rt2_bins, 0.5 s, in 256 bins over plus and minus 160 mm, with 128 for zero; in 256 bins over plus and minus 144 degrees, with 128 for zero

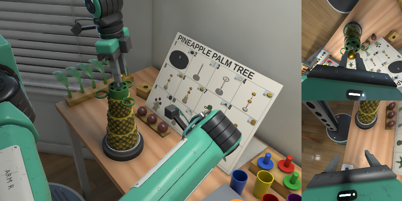R 325 -513 164, -14 51 -85, 97 26 0, 83. L 379 -265 289, 7 -12 -99, 87 50 0, 24. Camera -1 -835 727, 52 60 -61, 76 -65 0

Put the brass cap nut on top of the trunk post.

0 128 128 128 128 128 128 63 124 133 121 128 128 128 219
